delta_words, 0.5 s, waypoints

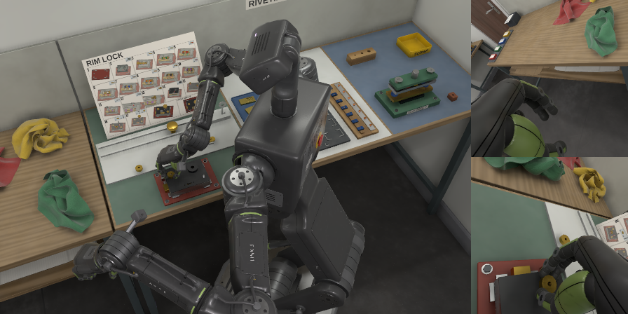R -246 1298 1026, 0 100 -1, -96 0 27, 15, tips 16 34 123, 24 61 125, 6 66 125, -10 40 60, -21 40 54. L -344 1069 554, 0 100 1, 92 0 -39, 36, tips 15 -21 125, 24 -72 126, 6 -72 126, -10 -40 66, -22 -39 60. Base. Camera 2169, -2 76 65, 100 2 0

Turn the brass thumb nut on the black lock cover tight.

R left 2 away 2 cw 56 close 15t500516495i498490496m499492497r500501497l500502497 L right 1 up 1 away 1 tipaway 0 open 1i500500500m500500500r500500500l500500500 B500500500
